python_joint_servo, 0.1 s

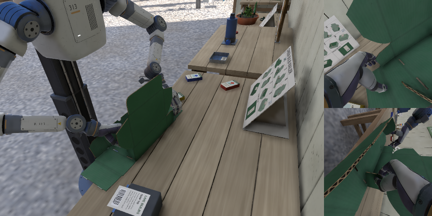R joints -21 49 -36 118 -12 -17 -19, 351 -185 52, 70 -13 -70, 18 98 0, 0, tips 19 48 120, 17 58 124, 4 57 124, -12 54 121, -28 57 109. L joints 35 50 -91 111 -12 -43 92, 411 122 38, 8 -21 -97, -96 25 -14, 80, tips 15 1 124, 21 -94 125, 4 -94 125, -12 -95 122, -28 -95 107. Torso joints 828. Base. Camera 793 -682 688, -38 72 -58, 91 41 -7
right.servo_j([-0.375, 0.863, -0.628, 2.051, -0.215, -0.290, -0.340])
right.gripper.move(0.000)
right.move_thumb(0.019, 0.048, 0.120)
right.move_index(0.017, 0.058, 0.124)
right.move_middle(0.004, 0.057, 0.124)
right.move_ring(-0.012, 0.054, 0.121)
right.move_little(-0.028, 0.057, 0.109)
left.servo_j([0.603, 0.874, -1.581, 1.936, -0.216, -0.746, 1.606])
left.gripper.move(0.080)
left.move_thumb(0.015, 0.001, 0.124)
left.move_index(0.021, -0.094, 0.125)
left.move_middle(0.004, -0.094, 0.125)
left.move_ring(-0.012, -0.095, 0.122)
left.move_little(-0.028, -0.095, 0.107)
torso.move(0.828)
base.move(0.000, 0.000, 0.000)

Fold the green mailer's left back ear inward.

right.servo_j([-0.367, 0.870, -0.635, 2.057, -0.205, -0.302, -0.339])
right.move_thumb(0.027, 0.074, 0.103)
right.move_index(0.020, 0.036, 0.114)
right.move_middle(0.005, 0.049, 0.121)
right.move_ring(-0.013, 0.053, 0.121)
right.move_little(-0.028, 0.055, 0.109)
left.servo_j([0.547, 0.878, -1.574, 1.962, -0.277, -0.773, 1.625])
left.move_little(-0.028, -0.096, 0.107)
